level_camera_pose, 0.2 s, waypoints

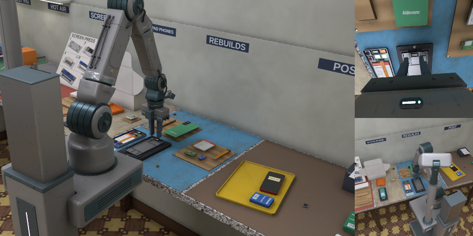R -65 721 1476, 1 100 -1, 77 -1 -64, 28. Base. Camera 771, 1 40 92, 100 -3 0
R484680619501600499577499436028 B500500500

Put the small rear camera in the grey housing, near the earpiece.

R476675622501600499574499433028
